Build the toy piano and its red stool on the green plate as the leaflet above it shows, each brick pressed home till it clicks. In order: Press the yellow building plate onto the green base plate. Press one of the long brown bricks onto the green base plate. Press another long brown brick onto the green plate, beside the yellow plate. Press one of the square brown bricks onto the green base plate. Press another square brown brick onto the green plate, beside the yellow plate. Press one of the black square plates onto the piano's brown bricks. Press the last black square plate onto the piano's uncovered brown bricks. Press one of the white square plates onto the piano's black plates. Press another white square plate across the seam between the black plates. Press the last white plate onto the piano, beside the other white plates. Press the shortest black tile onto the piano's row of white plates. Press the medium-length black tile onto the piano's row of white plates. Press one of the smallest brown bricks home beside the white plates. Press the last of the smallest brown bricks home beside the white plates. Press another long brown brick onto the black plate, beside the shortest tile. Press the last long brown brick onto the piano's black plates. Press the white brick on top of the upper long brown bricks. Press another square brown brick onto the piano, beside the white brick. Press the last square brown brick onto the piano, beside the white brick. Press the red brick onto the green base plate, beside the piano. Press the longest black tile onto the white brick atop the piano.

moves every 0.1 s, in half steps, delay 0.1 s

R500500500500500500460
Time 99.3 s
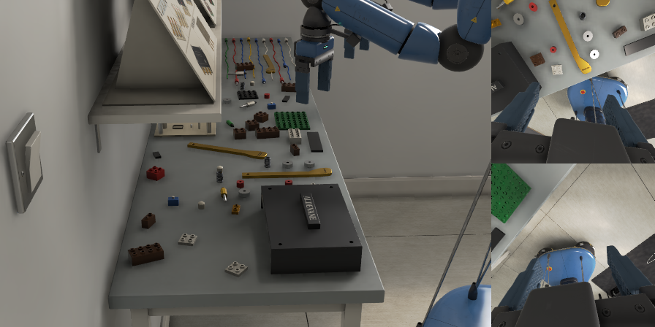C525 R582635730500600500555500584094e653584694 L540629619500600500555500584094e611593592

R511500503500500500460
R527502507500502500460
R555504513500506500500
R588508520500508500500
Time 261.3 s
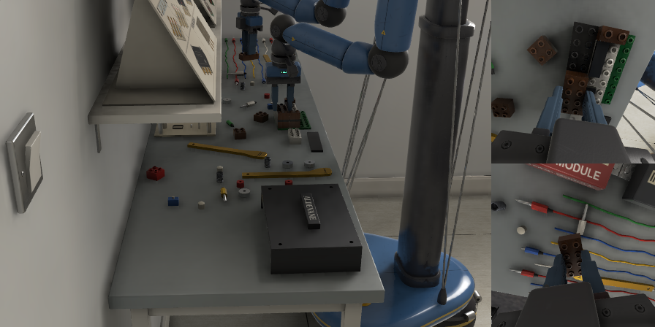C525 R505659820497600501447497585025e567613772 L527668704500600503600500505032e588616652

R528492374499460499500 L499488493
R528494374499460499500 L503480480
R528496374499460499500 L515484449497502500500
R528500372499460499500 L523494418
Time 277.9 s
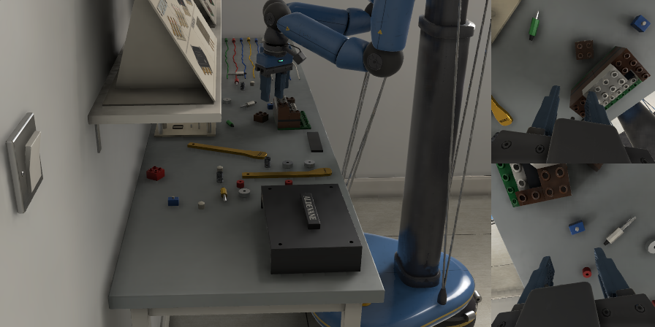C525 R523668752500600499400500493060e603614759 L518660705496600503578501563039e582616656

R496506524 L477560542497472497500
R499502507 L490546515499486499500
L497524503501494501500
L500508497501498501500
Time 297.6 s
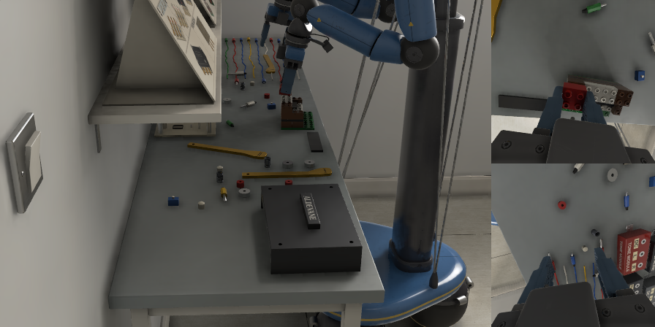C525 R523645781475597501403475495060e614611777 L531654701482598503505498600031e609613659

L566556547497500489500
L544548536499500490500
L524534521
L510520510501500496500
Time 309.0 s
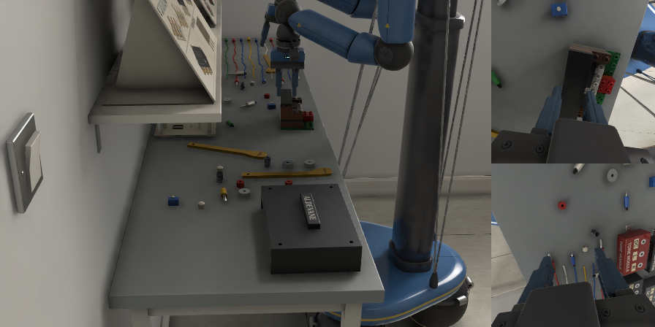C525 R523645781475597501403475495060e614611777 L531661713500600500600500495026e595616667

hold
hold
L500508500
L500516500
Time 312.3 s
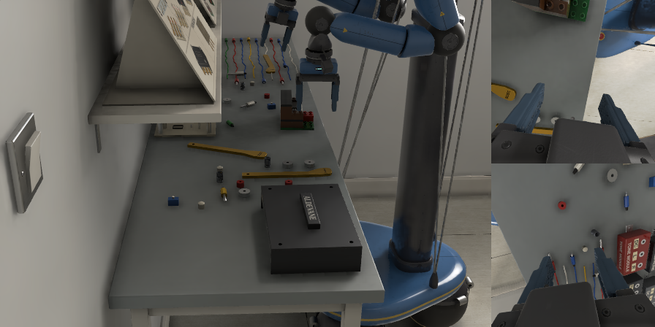C525 R523645781475597501403475495060e614611777 L548656671500600500600500496081e627608671

hold
hold
hold
hold
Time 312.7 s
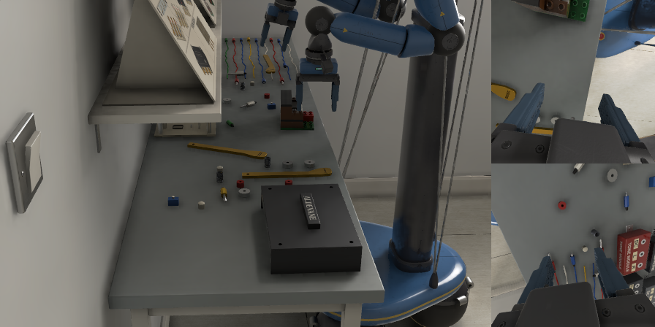C525 R523644781475597501403475495060e614611777 L548656671500600500600500496081e627608671

done
